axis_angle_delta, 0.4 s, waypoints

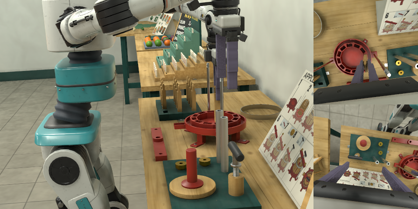R 450 -400 303, 0 0 -100, -1 100 0, 128. L 486 -68 172, 1 0 -100, 1 -100 0, 15. Base. Camera 229 -1552 554, 3 97 -26, 100 -4 -5

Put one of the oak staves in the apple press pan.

right position: 0.0 0.0 0.0
left position: 0.0 0.1 -2.0; rotation: 0.21 -0.83 -0.51 0.3; gripper: 0.0
base: 0.0 0.0 0.0
